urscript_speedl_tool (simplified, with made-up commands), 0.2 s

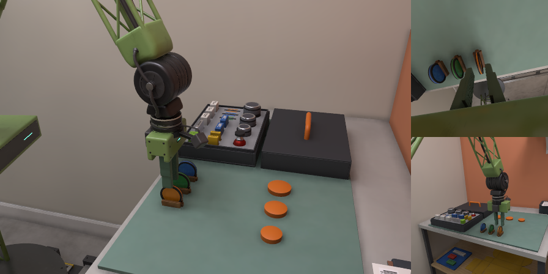R -82 446 675, 0 100 0, -28 0 -96, 24. Base. Camera 1332, 0 44 90, 100 1 0

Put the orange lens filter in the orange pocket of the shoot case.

speedl(in_tool([0.002, 0.000, 0.023, 0.00, 0.00, 0.00]), a=5)
rq_move(196)
set_base([0.000, 0.000, 0.00])
